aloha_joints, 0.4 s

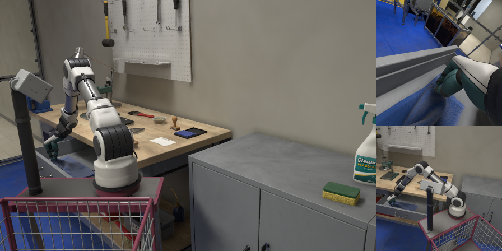R joints -36 52 1 90 -105 -23 77, 775 394 60, -4 3 -100, 28 96 2, 0, tips 14 35 125, 17 50 125, 6 44 64, -10 42 57. Camera -821 -439 684, 96 6 -28, 6 -100 -3
[-0.633, 0.912, 0.024, 1.578, -1.837, -0.406, 1.342, 0.00, 0.014, 0.035, 0.125, 0.017, 0.050, 0.125, 0.006, 0.044, 0.064, -0.010, 0.042, 0.057]

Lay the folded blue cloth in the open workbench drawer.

[-0.672, 0.893, -0.011, 1.583, -1.837, -0.362, 1.425, 0.00, 0.019, 0.065, 0.112, 0.023, 0.021, 0.109, 0.006, 0.045, 0.063, -0.010, 0.043, 0.056]
